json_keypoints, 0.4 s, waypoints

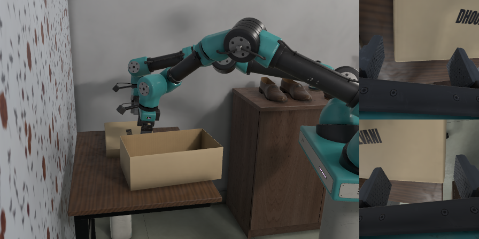R 852 -315 829, 6 27 -96, 31 -92 -24, 94. L 777 -63 834, 20 -19 -96, 25 -94 24, 94. Camera 543 1277 1331, 7 -95 -32, -100 -8 2
{"right": {"points": [845.3, -347.1, 944.5, 834.5, -262.3, 842.8, 870.0, -367.2, 815.6]}, "left": {"points": [754.0, -40.1, 949.8, 791.8, -116.4, 847.8, 763.1, -9.4, 820.9]}}

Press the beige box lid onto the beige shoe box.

{"right": {"points": [847.1, -343.3, 903.5, 836.5, -258.5, 801.7, 871.9, -363.4, 774.5]}, "left": {"points": [755.9, -42.3, 903.0, 794.2, -118.5, 801.2, 765.6, -11.6, 774.1]}}
